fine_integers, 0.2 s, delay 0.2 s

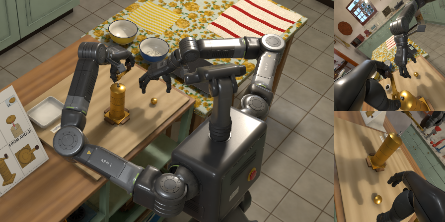R 448 -256 88, 1 0 -100, 76 65 0, 79, tips 15 0 125, 24 94 126, 7 93 125, -10 41 66, -21 39 59. L 502 -111 244, 1 -20 -98, -5 98 -20, 68, tips 15 -7 125, 25 -94 125, 5 -85 125, -10 -43 56, -22 -42 51. Base. Camera -418 1008 1571, 37 -58 -72, -78 -61 9
44833,-25589,8817,13184,28427,4,7881,1493,-31,12473,2387,9350,12570,655,9350,12540,-960,4074,6557,-2144,3920,5947,50179,-11088,24409,-863,31165,-3219,6800,1511,-654,12459,2476,-9390,12528,523,-8518,12503,-1042,-4251,5606,-2192,-4168,5065,0,0,0

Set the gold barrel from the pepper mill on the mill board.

44809,-25434,8876,13172,28418,-23,7835,1501,-20,12477,2384,9371,12567,650,9371,12541,-962,4075,6535,-2145,3925,5928,46012,-440,24764,-2523,30987,-3335,5336,1618,-2262,12439,2210,-8248,12622,619,-8176,12471,-1064,-4271,5593,-2120,-4088,5102,8,-1,1
